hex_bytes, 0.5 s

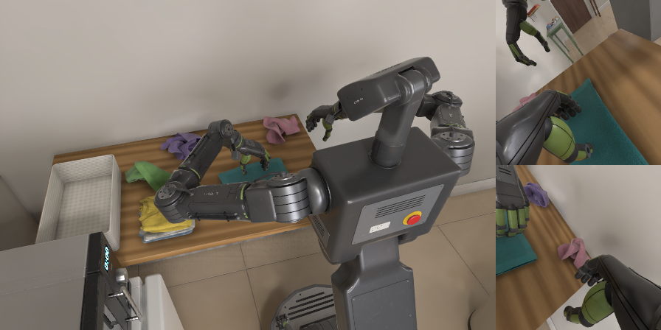R 224 844 1003, -5 100 6, -67 -8 74, 52, tips 15 13 125, 21 80 125, 4 80 125, -12 81 122, -28 83 109. L -7 919 900, 0 100 -1, -95 0 -31, 57, tips 15 -11 124, 21 -83 126, 4 -83 126, -12 -83 122, -28 -86 109. Base. Camera 1863, -2 71 71, 100 3 0

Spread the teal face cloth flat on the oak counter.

8008008008008008007548008008008008008008008008008008008008008008007ED7FC8AD800800800676800800800800800800800800800800800800800800800800800800
